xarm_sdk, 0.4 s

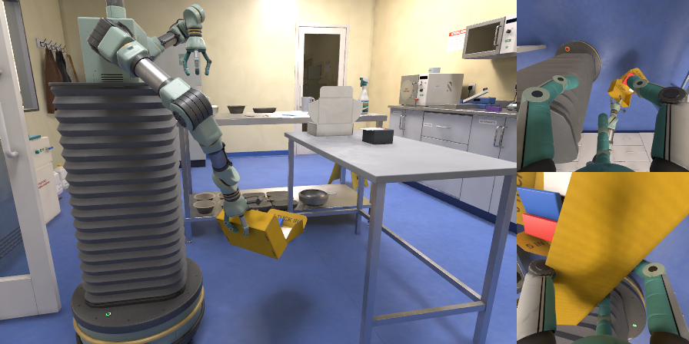R 442 -218 572, 26 26 -93, -66 -65 -37, 46, tips 0 -37 147, 22 18 147, -22 17 146. L 300 219 1161, 0 0 -100, 87 50 0, 79, tips 0 48 146, 41 -24 146, -41 -23 147. Base. Camera 313 -1306 1071, 17 95 -25, 98 -17 -1
right.set_servo_cartesian([441.8, -218.0, 572.4, -158.3, 0.1, -45.3])
right.set_gripper_position(276)
right.move_thumb(0.0, -37.2, 147.0)
right.move_index(22.1, 17.5, 146.9)
right.move_middle(-21.9, 17.2, 146.4)
left.set_servo_cartesian([300.5, 219.1, 1161.4, 179.8, -0.1, 120.0])
left.set_gripper_position(474)
left.move_thumb(0.0, 47.6, 146.4)
left.move_index(41.4, -24.2, 146.4)
left.move_middle(-41.1, -23.4, 146.5)
base.move(0.0, 0.0, 0.0)

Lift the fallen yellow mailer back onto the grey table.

right.set_servo_cartesian([442.2, -218.2, 586.9, -157.2, 0.2, -45.3])
right.set_gripper_position(254)
right.move_thumb(0.0, -34.9, 146.7)
right.move_index(21.9, 12.8, 146.1)
right.move_middle(-23.2, 13.3, 146.3)
left.set_servo_cartesian([300.7, 219.0, 1174.4, 179.8, 0.0, 120.0])
left.set_gripper_position(476)
left.move_thumb(0.0, 46.8, 146.7)
left.move_index(41.5, -24.4, 146.6)
left.move_middle(-41.5, -23.5, 146.6)
base.move(0.2, 0.0, 0.0)
